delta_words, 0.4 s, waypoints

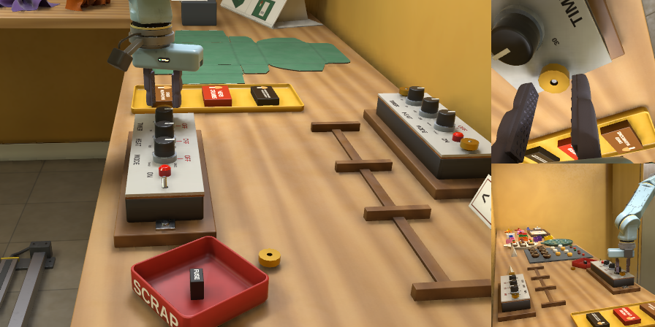R -139 308 909, 1 100 0, -99 0 16, 31. Camera 398, 1 42 91, 100 -3 0

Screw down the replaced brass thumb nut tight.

R right 4 near 13 ccw 50
